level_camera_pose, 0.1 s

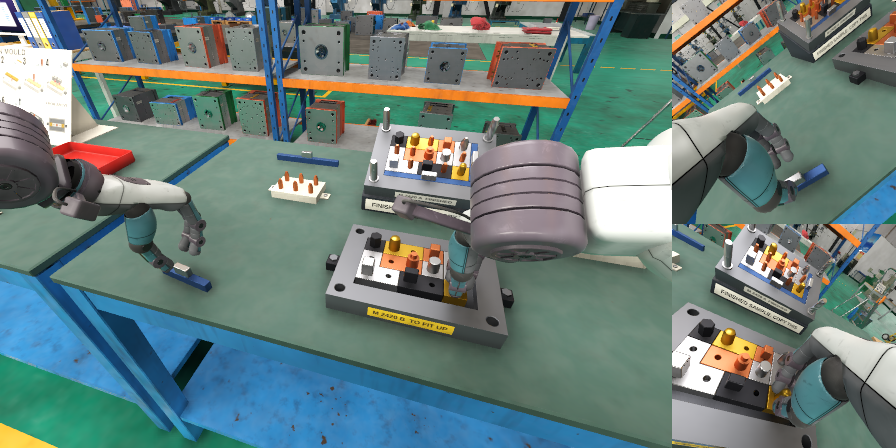R 194 366 329, 0 100 1, 49 -1 87, 2, tips 22 44 153, 34 68 154, 9 66 155. L -270 357 385, 0 100 0, -43 0 -90, 27, tips 21 -34 153, 34 -82 155, 9 -82 154. Base. Camera 424, 0 61 79, 100 0 0
R548591332500600501549499587002t500500500i500500500m500500500 L433589346500600500457500410027t500500500i500500500m500500500 B500500500

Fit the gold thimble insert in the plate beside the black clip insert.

R548591333500600501549499587000t499515495i498491497m499492496 L433589346500600500457500410028
